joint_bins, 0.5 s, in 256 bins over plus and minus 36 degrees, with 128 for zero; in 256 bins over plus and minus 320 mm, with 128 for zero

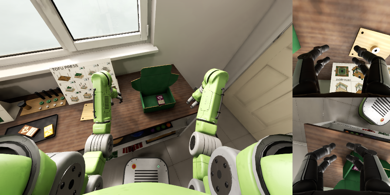R joints 19 -21 87 52 121 150 -21, 478 -320 139, 9 2 -100, -52 85 -3, 27, tips 18 -21 147, 18 21 147, -18 21 146, -18 -21 147. L joints 3 -13 65 71 115 152 42, 510 230 117, 14 4 -99, -33 94 -1, 62, tips 19 39 146, 18 -39 147, -18 -39 146, -18 39 147. Torso joints 685. Base. Head 0 54. Camera 106 0 722, 59 0 -81, 0 -100 0

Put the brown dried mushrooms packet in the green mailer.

128 128 128 128 128 128 128 54 128 128 128 128 128 128 128 128 128 128 128 128 186 118 127 140 132 124 115 126 128 128 128 128 128 128 128 128 128 128 128 128 128 128 128 128 128 128
